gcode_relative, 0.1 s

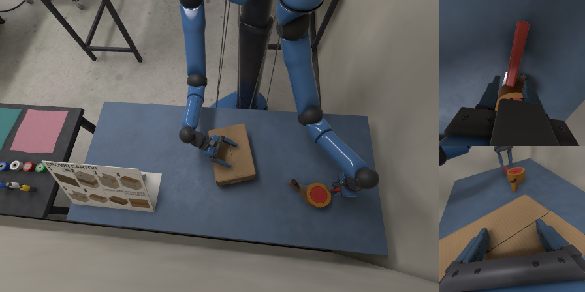R 518 186 122, -16 84 -51, 98 19 0, 94. L 429 674 72, 0 1 -100, 88 47 0, 47. Base. Camera 782 330 1067, -28 -21 -94, -47 88 -6

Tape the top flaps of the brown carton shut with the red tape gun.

T2 G91 G1 X-0.5 Y-0.2 Z-6.8 A0.0 B0.0 C-0.2 S47.4
